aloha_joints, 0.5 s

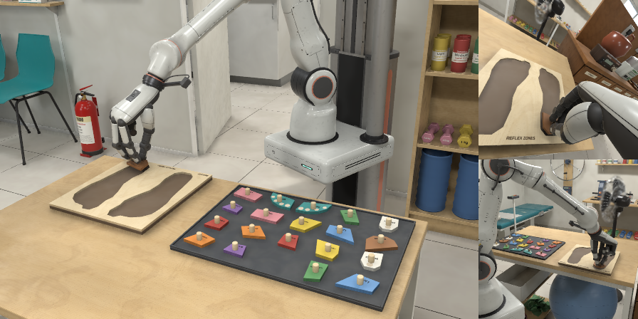R joints 17 9 116 24 24 -48, 629 -114 55, 1 0 -100, 100 0 1, 1, tips 21 55 177, 34 76 179, 9 78 178, -14 58 88, -30 57 79. Torso joints 348. Camera 1140 1083 588, -53 -74 -40, -80 60 -4
[0.301, 0.165, 2.022, 0.412, 0.427, -0.844, 0.01, 0.021, 0.055, 0.177, 0.034, 0.076, 0.179, 0.009, 0.078, 0.178, -0.014, 0.058, 0.088, -0.030, 0.057, 0.079, 0.348]

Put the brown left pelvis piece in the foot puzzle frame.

[0.307, 0.162, 2.043, 0.497, 0.404, -0.916, 0.00, 0.021, 0.061, 0.175, 0.033, 0.073, 0.178, 0.009, 0.076, 0.177, -0.014, 0.058, 0.088, -0.030, 0.057, 0.079, 0.348]
